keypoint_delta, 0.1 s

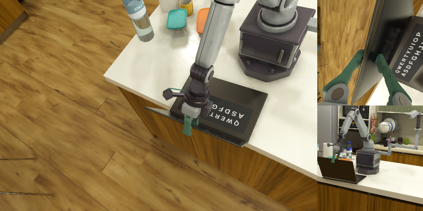R -64 695 304, -26 94 -24, 45 34 82, 32. Camera 887, -21 85 48, 97 24 0

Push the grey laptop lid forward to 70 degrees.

R503503505498495496490494480
